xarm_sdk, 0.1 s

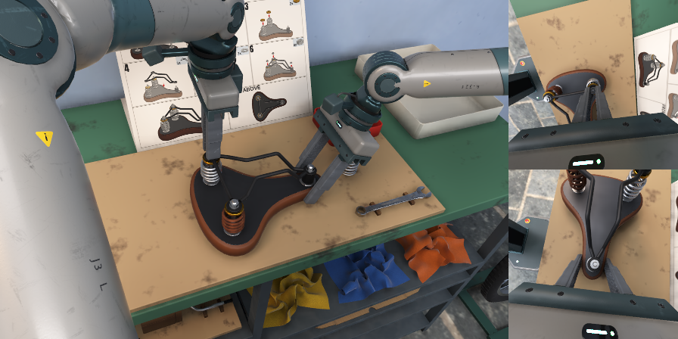R 578 -142 34, 0 42 -91, 100 0 0, 54. L 639 29 131, 0 0 -100, 100 -5 0, 12. Base. Camera 109 207 676, 61 -31 -73, -38 -92 8
right.set_servo_cartesian([578.0, -142.1, 34.0, 179.9, -24.8, 89.8])
right.set_gripper_position(359)
left.set_servo_cartesian([639.3, 28.7, 130.8, -179.9, 0.0, 87.0])
left.set_gripper_position(78)
base.move(0.0, 0.0, 0.0)

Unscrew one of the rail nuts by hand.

right.set_servo_cartesian([578.2, -141.7, 34.0, 180.0, -24.9, 89.7])
right.set_gripper_position(293)
left.set_servo_cartesian([639.5, 29.2, 130.5, -179.8, -0.1, 87.0])
left.set_gripper_position(144)
base.move(0.0, 0.2, 0.0)
